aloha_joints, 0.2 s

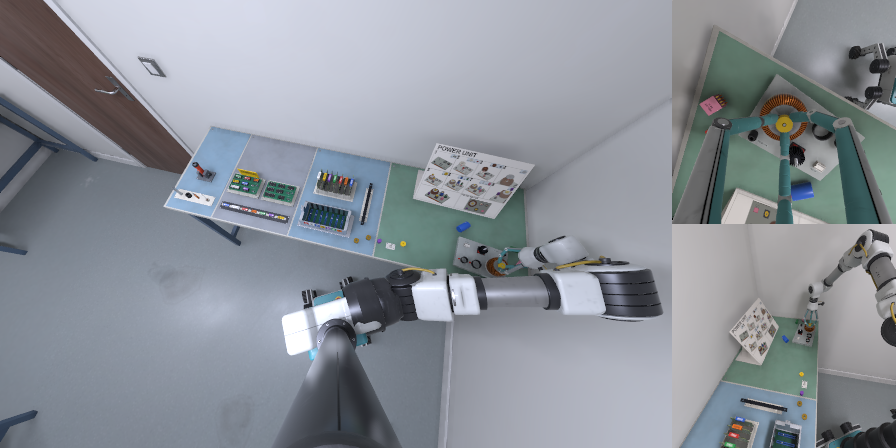R joints 29 124 -107 84 -21 39 40, 11 -784 928, 0 0 -100, 54 84 0, 20, tips 0 -16 199, 15 7 199, -13 9 199. Torso joints 428. Base. Camera 32 -30 1927, 35 -9 -93, -27 -96 -1
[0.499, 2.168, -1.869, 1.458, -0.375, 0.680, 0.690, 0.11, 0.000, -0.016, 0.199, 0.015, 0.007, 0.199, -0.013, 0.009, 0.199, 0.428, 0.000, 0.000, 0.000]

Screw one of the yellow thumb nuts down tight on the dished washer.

[0.439, 2.168, -1.863, 1.478, -0.295, 0.658, 0.879, 0.03, 0.000, 0.002, 0.194, -0.008, -0.002, 0.190, 0.006, -0.006, 0.190, 0.428, 0.000, 0.000, 0.000]
